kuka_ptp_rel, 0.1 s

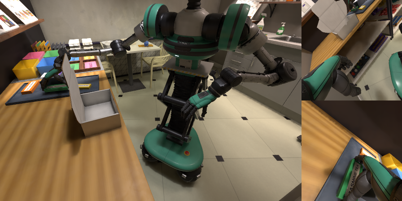R joints 23 52 3 68 30 -64 29, 502 -648 859, -2 -1 -100, 70 -71 -1, 96, tips 15 -24 117, 21 118 117, 4 118 118, -12 118 114, -28 109 99. L joints -11 53 -7 139 57 -65 -15, 323 161 868, 1 1 -100, -57 82 0, 73, tips 15 -3 125, 21 -90 126, 4 -90 126, -13 -91 122, -27 -92 108. Torso joints 279. Base. Camera 855 246 1291, -71 -42 -57, -51 86 0

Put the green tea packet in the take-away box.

R: PTP_REL {A1 0.78, A2 1.11, A3 0.52, A4 1.73, A5 0.67, A6 -2.70, A7 -0.06}
L: PTP_REL {A1 0.12, A2 -0.03, A3 -0.11, A4 -0.04, A5 -0.04, A6 -0.05, A7 0.03}
